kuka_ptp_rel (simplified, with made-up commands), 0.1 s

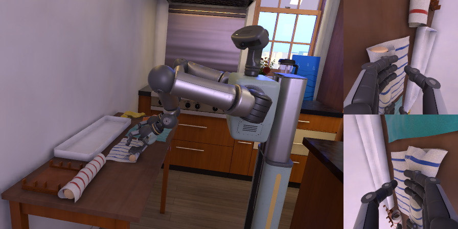R joints 106 20 -122 122 -69 -47 12, 574 -100 62, 74 -1 -67, -67 0 -74, 14, tips 0 -16 145, 23 16 146, 0 15 146, -23 15 147. L joints 105 17 -120 120 -70 -48 13, 573 71 64, 75 -2 -66, 66 0 75, 14, tips 0 17 145, 23 -15 146, 0 -15 147, -23 -15 147. Torso joints 684. Base. Camera 268 1154 545, 11 -96 -27, -99 -13 8

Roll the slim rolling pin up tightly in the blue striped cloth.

R: PTP_REL {A1 0.07, A2 -0.44, A3 0.21, A4 0.61, A5 -1.27, A6 0.48, A7 1.68}
R: GRIP(17.4)
R: SET_ring({ring_x 0.0, ring_y 1.0, ring_z 0.4})
L: PTP_REL {A1 0.07, A2 -0.05, A3 0.27, A4 0.74, A5 -0.88, A6 0.59, A7 0.99}
L: GRIP(16.9)
L: SET_middle({middle_x 0.0, middle_y -1.2, middle_z -0.3})
